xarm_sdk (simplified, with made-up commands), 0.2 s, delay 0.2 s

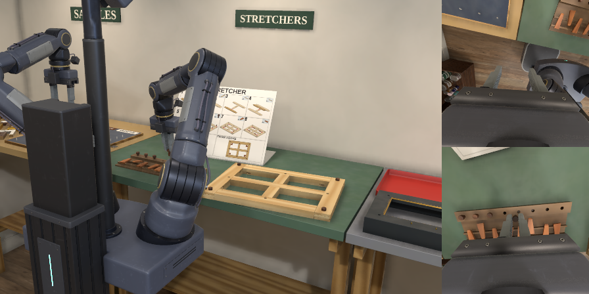R 413 100 76, 17 0 -98, 1 -100 0, 13. L 202 399 240, 0 0 -100, 12 -99 0, 59. Base. Camera -839 -816 560, 83 46 -30, 49 -87 2
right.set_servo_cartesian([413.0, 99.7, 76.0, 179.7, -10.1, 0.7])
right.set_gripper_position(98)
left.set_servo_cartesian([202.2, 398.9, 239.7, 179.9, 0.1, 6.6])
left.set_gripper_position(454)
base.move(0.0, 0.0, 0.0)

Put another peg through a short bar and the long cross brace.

right.set_servo_cartesian([401.4, -18.8, 83.8, 179.6, -9.9, 0.7])
right.set_gripper_position(0)
left.set_servo_cartesian([202.0, 398.3, 239.9, 180.0, 0.1, 6.6])
